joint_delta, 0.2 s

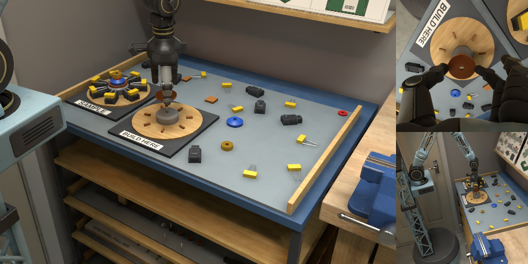R joints 7 30 -10 124 12 26 -61, 565 -141 129, 0 0 -100, 82 57 0, 60, tips 0 -43 176, 30 94 176, 0 40 178, -30 95 176. Torso joints 659. Camera -413 -760 718, 75 39 -54, 46 -89 0

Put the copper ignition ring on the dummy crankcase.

R505518508498504484498486t500510498i500500500m500485497r500501500
